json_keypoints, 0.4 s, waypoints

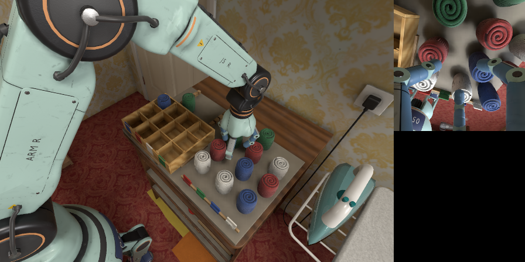R 478 -14 137, 0 1 -100, 5 -100 -1, 61, tips 0 -38 146, 33 19 146, -33 19 146. Base. Camera 169 -284 684, 35 54 -77, 83 -56 -1
{"arm": {"points": [478.6, -15.2, 257.0, 476.2, 26.0, 137.4, 480.4, -54.6, 136.7], "thumb": [0.0, -38.4, 146.1], "index": [33.1, 19.1, 146.2], "middle": [-33.3, 19.2, 146.5]}, "base": [0.0, 0.0, 0.000]}

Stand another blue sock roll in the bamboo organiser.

{"arm": {"points": [487.7, -67.6, 239.0, 485.8, -27.3, 119.0, 489.3, -108.2, 119.1], "thumb": [0.0, -38.5, 146.1], "index": [33.3, 19.1, 146.2], "middle": [-33.5, 19.2, 146.4]}}
